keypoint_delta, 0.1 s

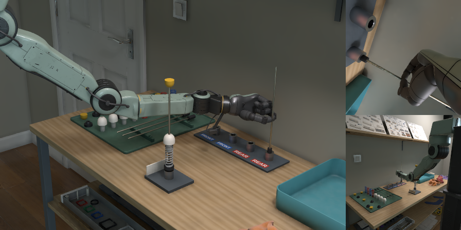R 356 779 1740, 78 11 -61, 62 -1 79, 0, tips 22 47 128, 25 63 130, 8 54 75, -14 52 67. Base. Camera 947, 0 40 92, 100 -1 0

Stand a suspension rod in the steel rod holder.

R500509500497500496503500504t503518489i504483488m500500500r500500500 B500500500
